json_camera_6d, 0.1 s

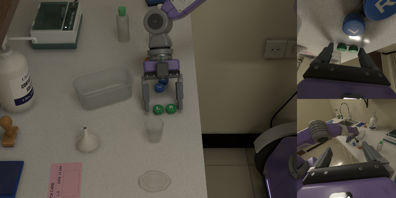R 241 -489 1406, -45 78 -43, -87 -26 43, 94. L 40 19 1321, 6 100 3, 100 -6 4, 78. Camera 919, -2 -74 -67
{"right": {"position": [0.241, -0.489, 1.406], "rotation": [-0.220, -0.566, -0.795, -0.866, -0.262, 0.426], "gripper": 0.094}, "left": {"position": [0.040, 0.019, 1.321], "rotation": [-0.039, -0.032, 0.999, 0.997, -0.064, 0.037], "gripper": 0.078}}

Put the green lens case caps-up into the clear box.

{"right": {"position": [0.241, -0.489, 1.406], "rotation": [-0.220, -0.566, -0.795, -0.866, -0.262, 0.426], "gripper": 0.094}, "left": {"position": [0.040, 0.014, 1.316], "rotation": [-0.073, -0.049, 0.996, 0.995, -0.068, 0.070], "gripper": 0.078}}
